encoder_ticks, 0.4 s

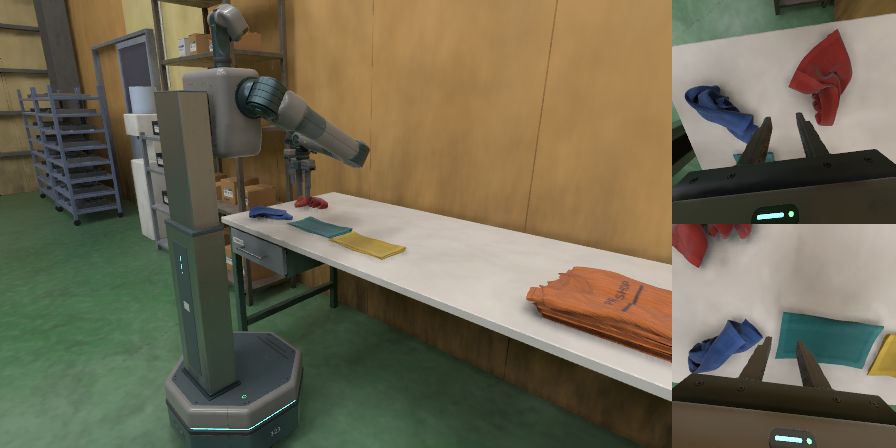R joints 60 9 -84 107 -118 99 94, 455 61 938, 0 0 -100, 0 -100 0, 45. L joints 95 42 -121 109 84 -62 -20, 560 241 962, 0 0 -100, 100 4 0, 45. Torso joints 854. Base. Camera -698 -1371 1356, 66 69 -30, 72 -69 -1
2735,2152,1095,3265,703,3176,3116,45,3128,2522,673,3283,3004,1337,1817,45,854,0,0,2048

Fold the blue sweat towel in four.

2735,2158,1096,3263,704,3172,3110,45,3126,2514,674,3276,3008,1336,1816,45,854,-42,84,2047
